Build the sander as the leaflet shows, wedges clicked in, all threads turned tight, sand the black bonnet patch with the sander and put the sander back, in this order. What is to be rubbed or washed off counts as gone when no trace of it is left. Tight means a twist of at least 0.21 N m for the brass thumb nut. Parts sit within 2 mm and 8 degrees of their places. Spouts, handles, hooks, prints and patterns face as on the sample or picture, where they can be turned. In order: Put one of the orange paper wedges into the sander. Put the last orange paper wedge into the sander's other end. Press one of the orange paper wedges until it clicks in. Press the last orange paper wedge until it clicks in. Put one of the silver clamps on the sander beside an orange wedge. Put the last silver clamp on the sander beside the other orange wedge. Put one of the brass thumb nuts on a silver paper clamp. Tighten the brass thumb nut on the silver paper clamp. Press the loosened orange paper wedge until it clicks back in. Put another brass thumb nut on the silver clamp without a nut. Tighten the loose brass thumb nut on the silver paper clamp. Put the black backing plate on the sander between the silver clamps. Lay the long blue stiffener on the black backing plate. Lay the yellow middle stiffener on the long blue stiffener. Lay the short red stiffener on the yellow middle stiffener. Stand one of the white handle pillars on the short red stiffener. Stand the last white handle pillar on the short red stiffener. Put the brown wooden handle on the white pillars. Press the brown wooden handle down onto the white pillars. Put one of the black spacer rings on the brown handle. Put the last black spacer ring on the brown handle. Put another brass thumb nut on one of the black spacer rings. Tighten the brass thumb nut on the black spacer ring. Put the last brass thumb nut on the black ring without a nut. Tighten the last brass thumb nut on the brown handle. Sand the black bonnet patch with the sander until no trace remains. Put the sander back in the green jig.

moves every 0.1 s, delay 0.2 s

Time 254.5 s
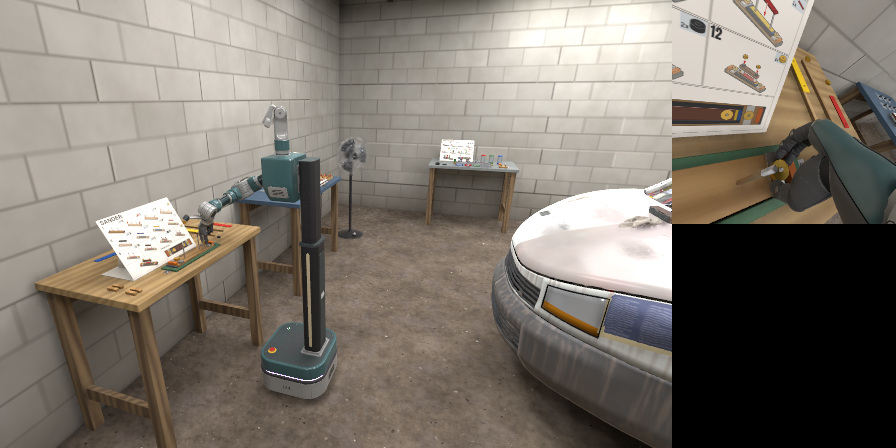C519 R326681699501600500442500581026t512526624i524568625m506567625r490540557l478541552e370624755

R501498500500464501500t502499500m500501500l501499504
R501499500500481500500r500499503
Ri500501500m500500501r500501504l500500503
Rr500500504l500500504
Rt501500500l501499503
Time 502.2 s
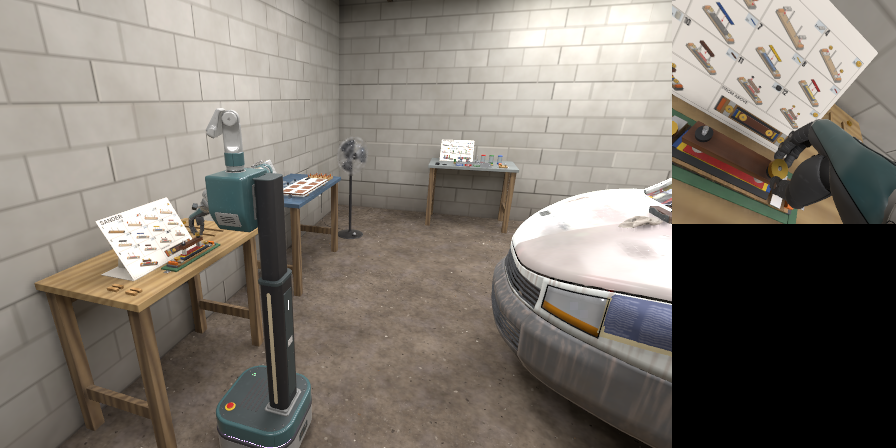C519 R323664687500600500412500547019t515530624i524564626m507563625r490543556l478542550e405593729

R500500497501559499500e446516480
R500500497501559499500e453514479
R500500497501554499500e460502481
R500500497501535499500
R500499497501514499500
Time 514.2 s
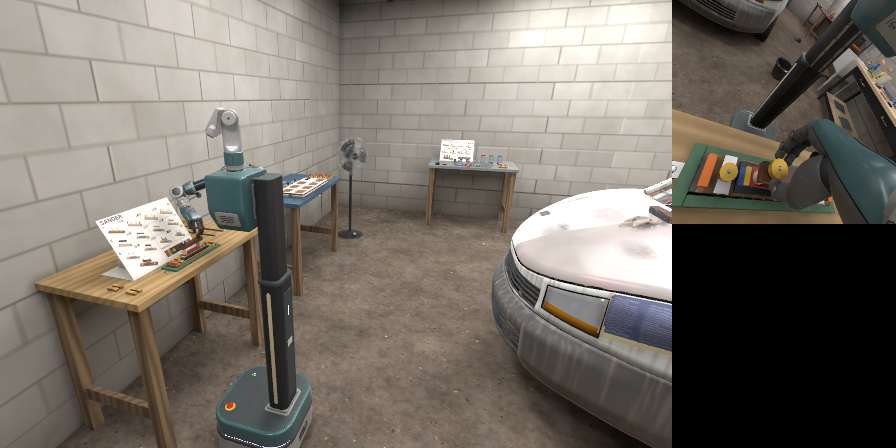C519 R323664687500600500579500439023t515528624i523566626m506565626r490540566l478539559e374592720

R501499499501522500500t501515495i499490497m500492496r500500498l501500498
R501500499500542500500t502522492i499486496m500489494r500500497e528499513
R502499500500554500500l501501497
R502499500500557500500t504523492i498487496m500489495r500500497
R502499499500557500500t505526490i497486495m499487494r500500497l501500498
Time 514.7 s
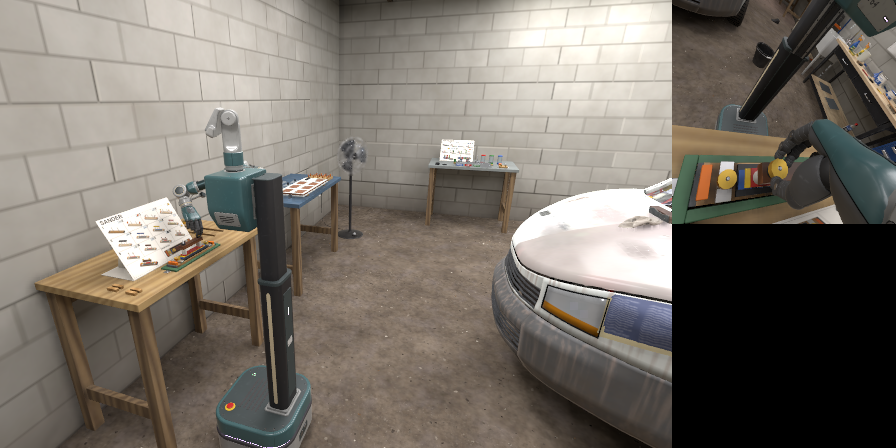C519 R323665687500600501559500419018t514530624i524565625m506563625r490540564l479539558e379592723

R502499499500557500500t506529488i497484495m499486494r500500497l500500498e549496511
R503499499500555500500t506529488r500500497l500500498
R503499498500554500500i497484494l500500498
R503500498501548500500r500501497l500501498
R502500498501541500500
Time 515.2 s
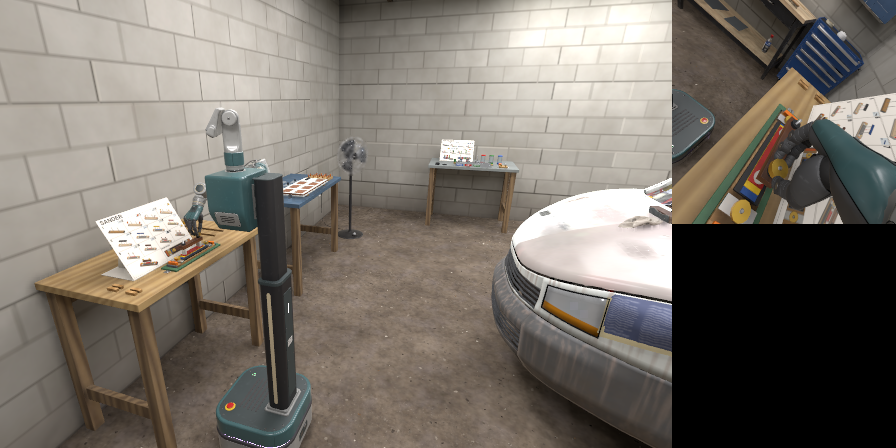C519 R323665688501600500467501405017t513531623i525564625m506563625r491540560l479540554e402590729

R502500498501536500500
R502500498500535500500t507528488r499501499l500501499
R503500497500534500500
R503500497501533500500
R502500497501534500500i497483494r500501499l500500499
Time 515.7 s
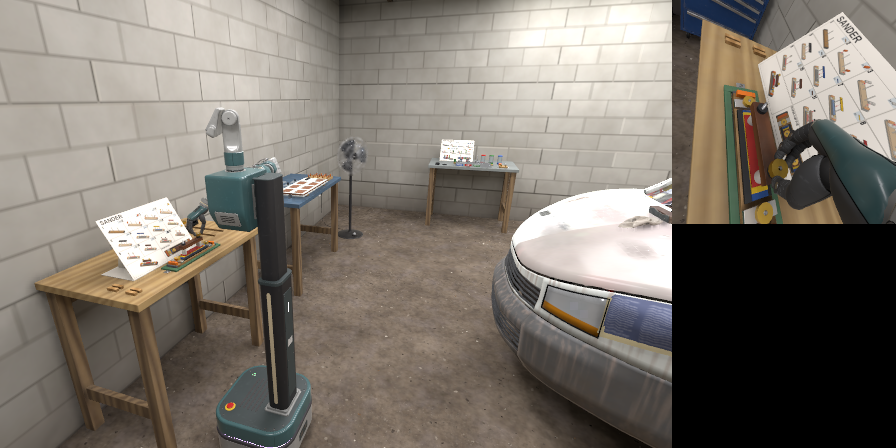C519 R323665688501600500413501450017t514531624i524565625m506563625r490541557l479541552e415589730

R501501497501538500500
R501500497501541500500
R501500497501546500500e473508499
R501500496501551499500
R501500497501555499500
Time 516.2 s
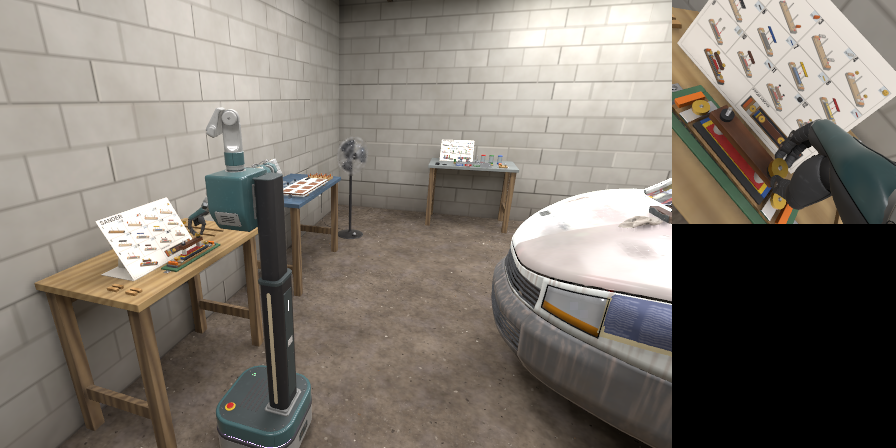C519 R324664687500600500400500510018t515531624i523565625m506563625r490542556l478541551e414591730

R501500497501556500500e444512490
R500500497501557500500
R500500497501557499500
R500500497501557499500
R500500498501557498500e457506481
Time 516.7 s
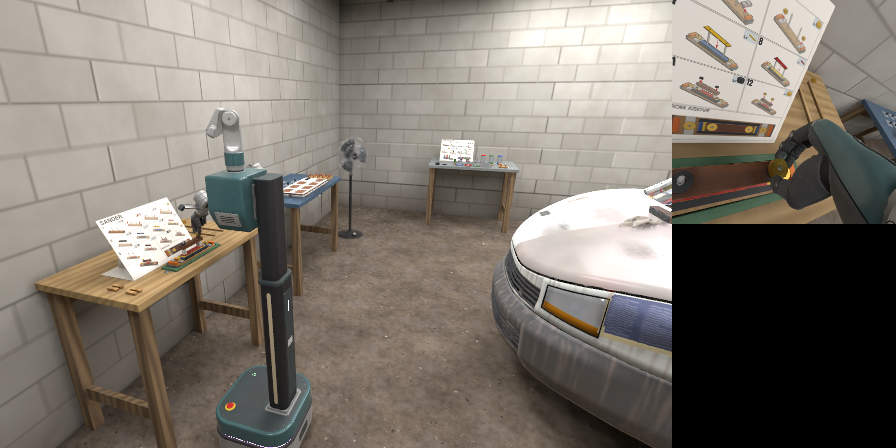C519 R323664687499600499447500585018t515531624i523565625m506562625r490542556l478541551e390597726

R500500498501543499500e468495486
R500499498501523499500
hold
hold
Rt509527490i498485495r500501500
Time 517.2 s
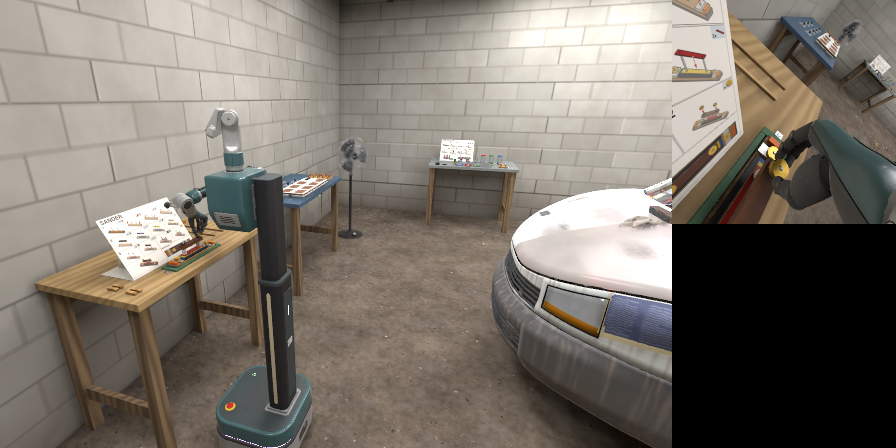C519 R323665687499600500521500598018t512531623i523564625m506563625r490542556l478541551e373600719

Rt505514496i499492498m500493497
R501500498500500500500t499500500i499500500m500499500r500499500e498493500
R501500498500499500500t500499500i499501500m500501500r500499500e498492500
R501500498500496500500t500499500i500502500m500501500e499489501
R501500499500477500500t501499500i500502500m500502500
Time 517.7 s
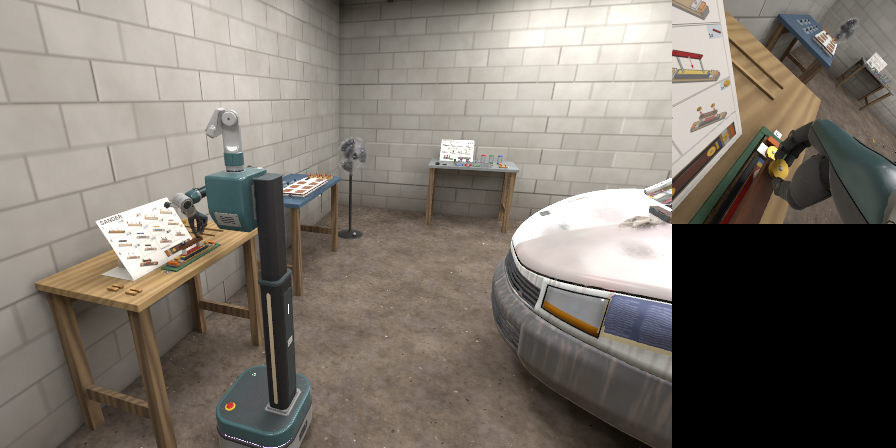C519 R323664687500600500522500598020t512529624i524565625m506564625r490542556l478541551e372599719

R501500499500457500500t500497500i500503500m500503500
R502499500500444500500t500496500i500503500m500503500
R503499499499441500500t500497500
R502499500499441500500i500500499r500500501l500500501
R501499499500441501500t502499500i500499500r500499504l500499503
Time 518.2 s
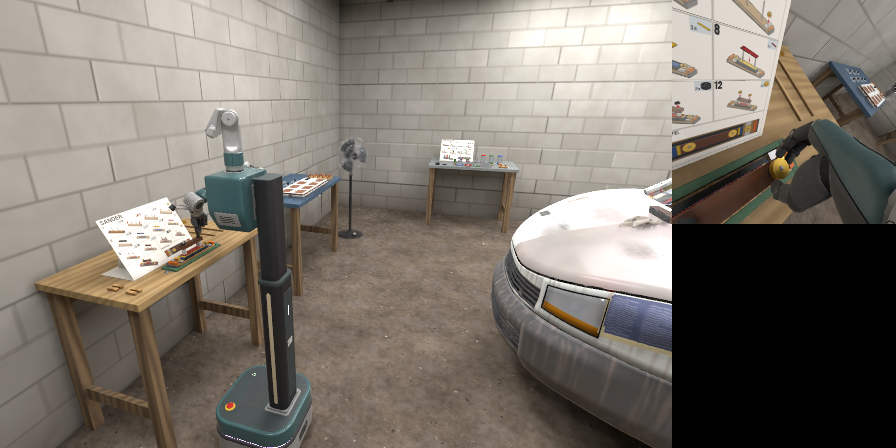C519 R323665687500600500464500593028t512526624i524570625m506568625r490542556l478541551e380594723

R500499500500442501500r500499503l501497504e560488511
R500499500499446501500r500499506l501498505
R500498500499464501500
R499498500499484502500r500500504l500500503
Rt501500501
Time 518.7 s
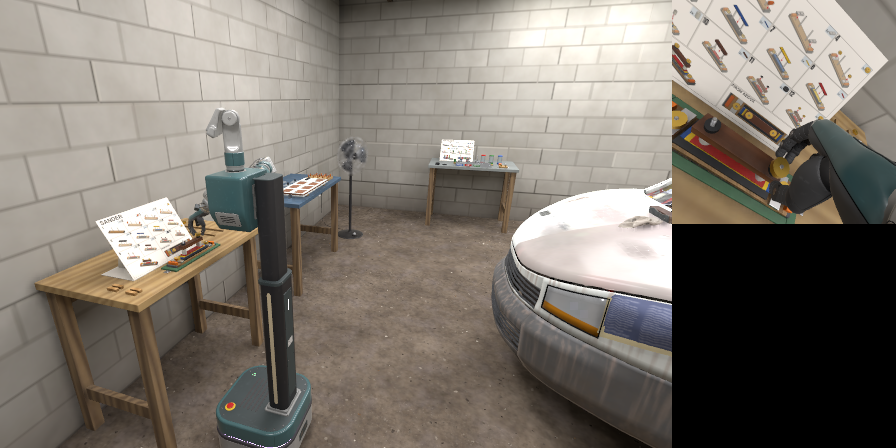C519 R324665687501600501403501523029t514525624i524569625m506569625r490541562l479539556e407588730

R500500499r500500502l500500502
hold
hold
Rr500500501
R502500498
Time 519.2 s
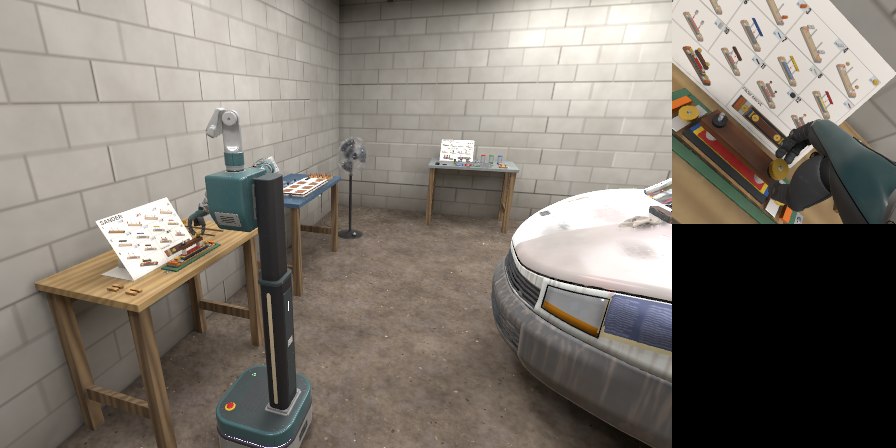C519 R324664687500600500401500516029t515524625i524569625m506569625r490541565l478539559e411588730

hold
hold
hold
R500500500500500499500t500506500i500495500m500495500
R499500500
R499499500t500506500i500499500m500495500
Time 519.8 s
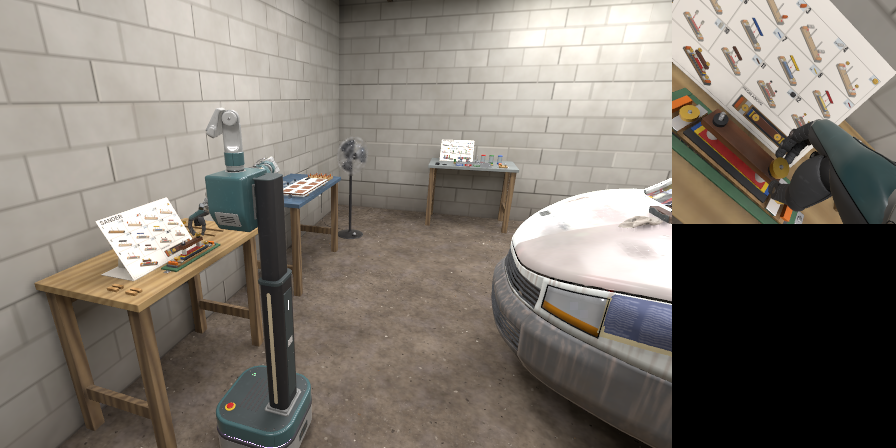C519 R324665687500600500401500516029t515525625i524569625m506569625r490541566l478539559e411588730

Ri500501500m500500499
R501499499500501500500t501513496i499493498m500495497r500500499l501500499
R500500499500504500500t503524491i498487496m499489495r500500497l501501497
R500500499501517500500i498487496m499488496
R500499499501530500500r500500497l501500497
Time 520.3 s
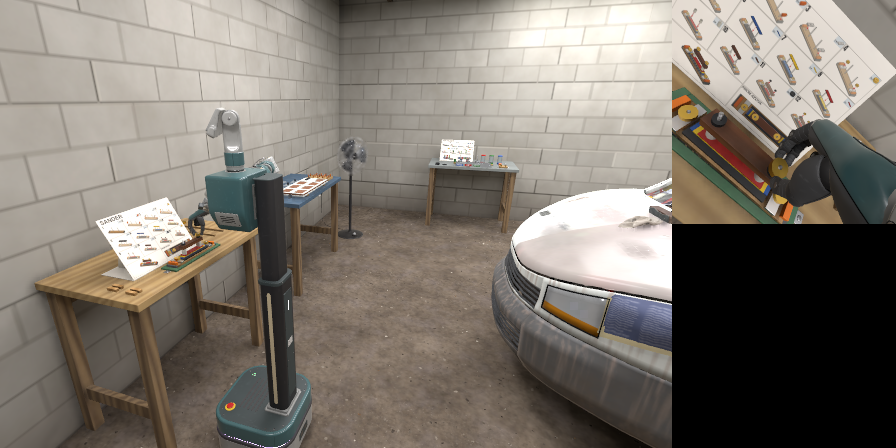C519 R324665687501600500401501517020t515531625i524566625m506565625r490541565l479539559e411588730

R500499498501532500500t504525490i498486496m500488495r500500497l500500498
R500499499501526500500t507528489i498485496m500486494l500500498
R501499499501522500500t510531486i497485495m499484493r500500497l500500498e478501497
R501499499500521500500l500501498
R501499499500521500500t512531487i497486495r499501497l500501498
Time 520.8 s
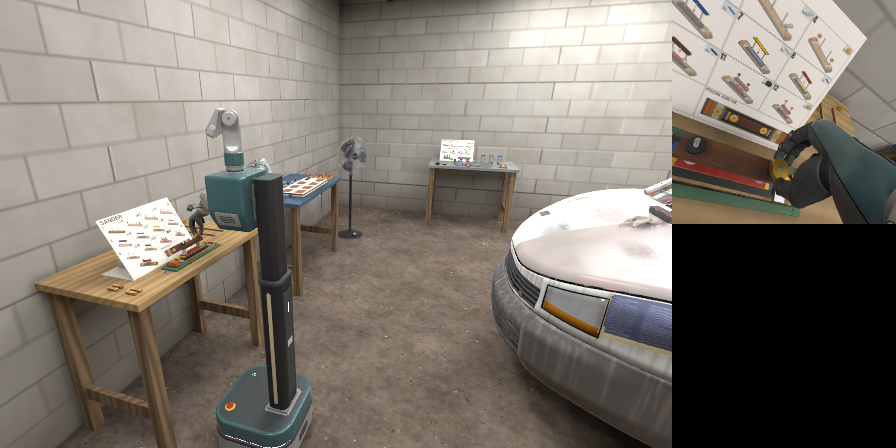C519 R323665687500600500417500556017t509531624i525563625m507564625r491540561l479540554e402590729

R500499499500521499500i497485494m501486494l500501498
R500499499501520499500
R500499499501519499500t513531486i496484494r500501498l500501499
R501499499501513500500
Rt515531487r500501499
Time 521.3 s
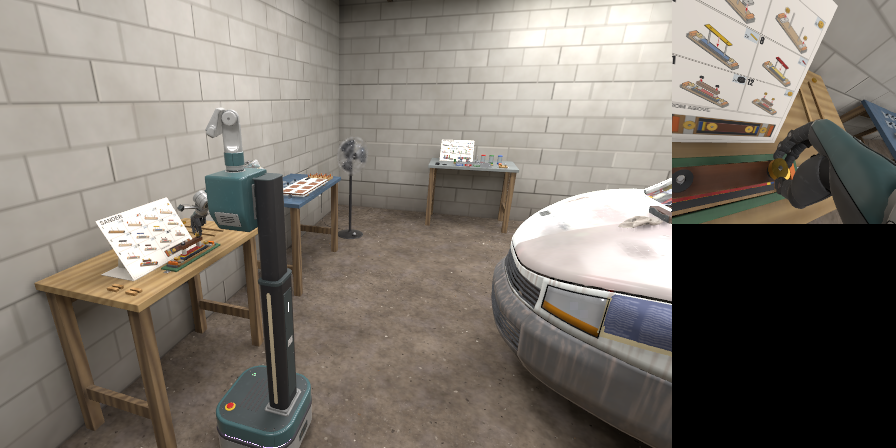C519 R323665687500600500441500581016t509532623i526564625m506563625r490541557l478541552e391592727

R501499499
Rt517531486r500501499
hold
R500499499500504500500
R500499499500510500500e491499497
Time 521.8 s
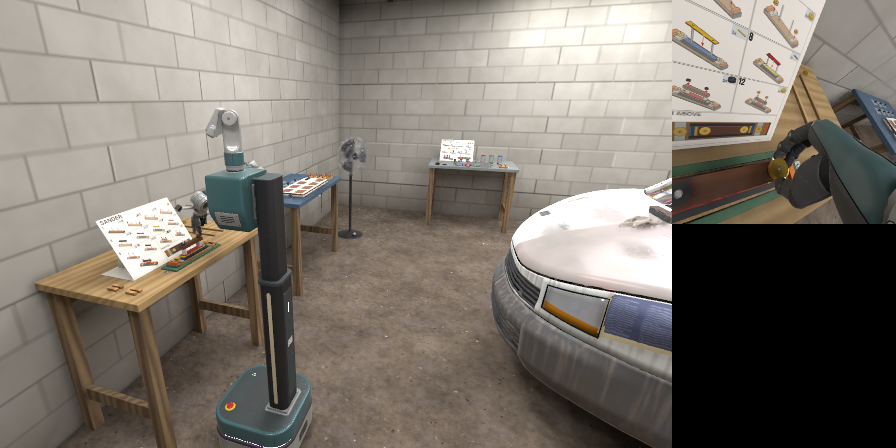C519 R323665687500600501447500585016t509532624i526564625m507562625r490543556l478542551e388593726

R500499499500514500500t517532486i495483494
R499499499500516500500
R500500499500513499500
hold
hold
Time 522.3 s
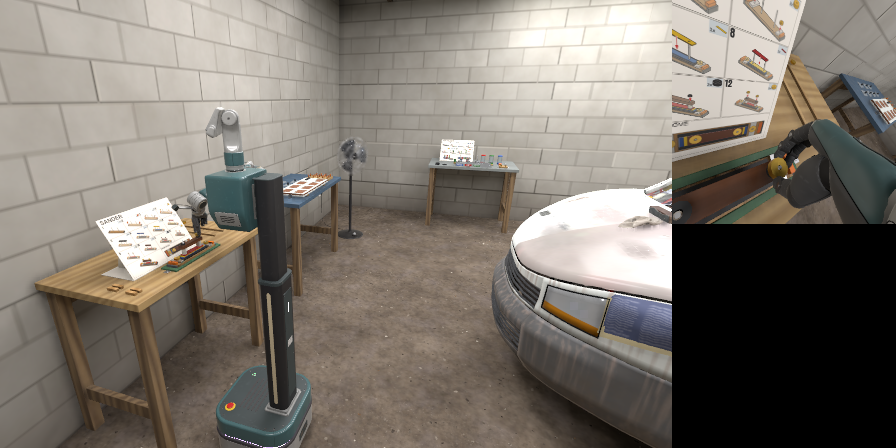C519 R323665687500600500463500593017t511532624i525565625m507562625r490543556l478542551e384593725

hold
Rt509517494i498490497m499494497
Rt499500500i500499500m500499500
Rt500499500i500501500m500501500
Rt501499500i500502500m501502500
R500499498t502500500i500503500m500502500
